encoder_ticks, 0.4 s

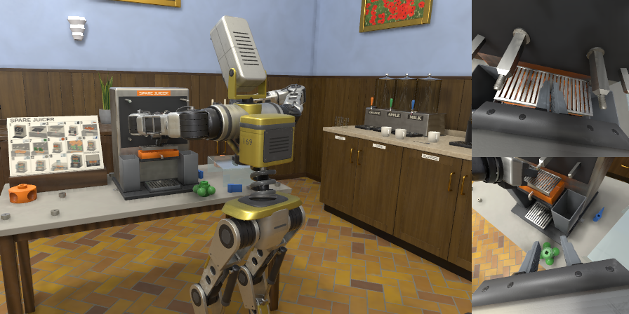R joints 118 56 -117 122 77 -45 39, 480 -143 286, 54 36 -76, 56 -83 0, 40. L joints 85 14 -89 67 46 -53 55, 686 24 240, 75 -15 -64, -21 -98 -2, 5. Torso joints 402. Base. Camera -953 861 565, 76 -62 -21, -63 -78 2
3392,2681,721,3433,2926,1531,2492,40,3013,2205,1031,2812,2571,1440,2672,5,402,0,0,2048

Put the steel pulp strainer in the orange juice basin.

3392,2682,721,3434,2926,1531,2492,40,3010,2187,1032,2771,2600,1442,2634,0,402,0,0,2048
